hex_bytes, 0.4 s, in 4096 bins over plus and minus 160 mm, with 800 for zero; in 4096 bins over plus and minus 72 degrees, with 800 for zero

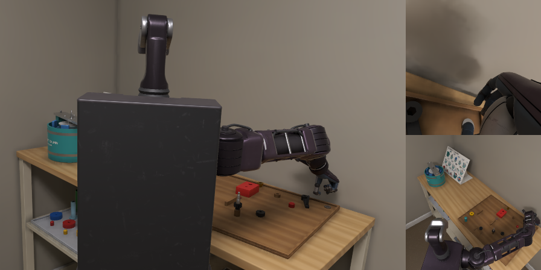R 473 500 1327, 0 100 0, 90 0 44, 16, tips 14 19 90, 14 60 91, 5 36 62, -9 33 55, -18 33 50. Base. Camera 547, 2 22 97, 100 -7 0

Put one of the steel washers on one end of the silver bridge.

74584688E8027FF875CC9800800800800800800800800800800800800800800800800800800
